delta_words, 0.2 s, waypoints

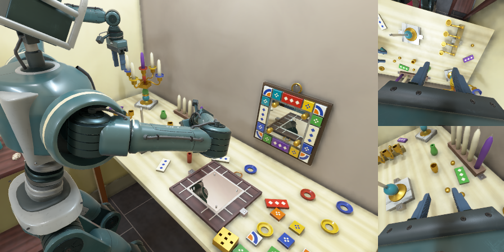R -8 615 969, -34 65 68, 90 0 44, 53. L -323 371 1127, 0 100 0, -67 0 74, 55. Base. Camera 707, 1 53 85, 100 -1 0

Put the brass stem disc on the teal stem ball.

R right 67 down 1 away 9 cw 13 L right 0 tipaway 0
